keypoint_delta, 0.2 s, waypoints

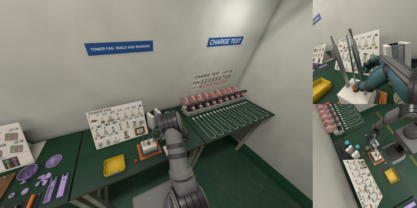R -20 645 457, -81 49 -31, -43 -15 89, 35, tips 13 16 104, 20 63 105, 6 63 105. Base. Camera 776, 0 60 80, 100 0 0

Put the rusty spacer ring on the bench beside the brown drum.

R500524499497500506502502498t500500500i500500500m500500500 B500500500
